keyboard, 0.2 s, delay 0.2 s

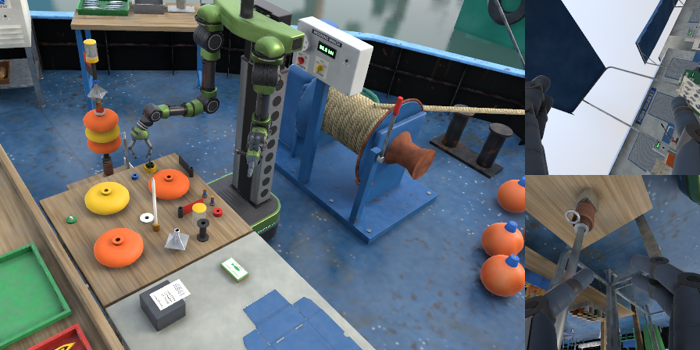R -493 1473 1912, 9 91 -39, 98 -1 20, 41, tips 0 -29 145, 12 28 146, -12 28 146. L 66 1079 1453, -8 -59 -81, -6 81 -58, 126, tips 0 75 145, 12 -74 147, -12 -74 147. Base. Camera 2178, 6 63 78, 100 -10 0

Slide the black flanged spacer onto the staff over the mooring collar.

R> d37 r38 s17 e1
